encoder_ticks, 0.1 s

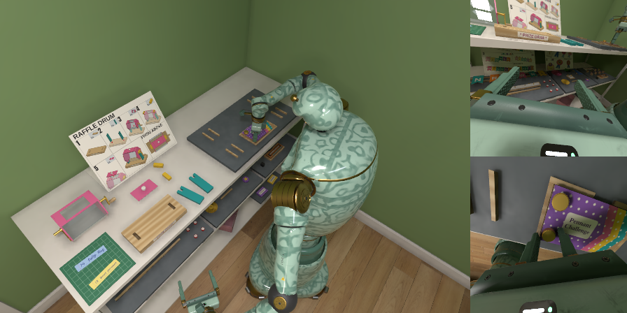R joints 83 56 -92 121 -135 99 17, 404 -234 54, 0 0 -100, 33 -94 -1, 36. L joints -25 43 22 61 -58 98 -156, 283 506 -25, 77 -64 -7, -64 -77 -4, 110. Torso joints 304. Base. Camera 10 786 1132, 29 -59 -75, -87 -49 4
2990,2685,1007,3427,511,3169,2239,36,1762,2533,2297,2743,1392,3169,270,110,304,0,0,2048

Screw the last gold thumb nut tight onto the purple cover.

3035,2682,955,3425,539,3139,1929,36,1762,2533,2297,2743,1392,3168,270,110,304,0,0,2048
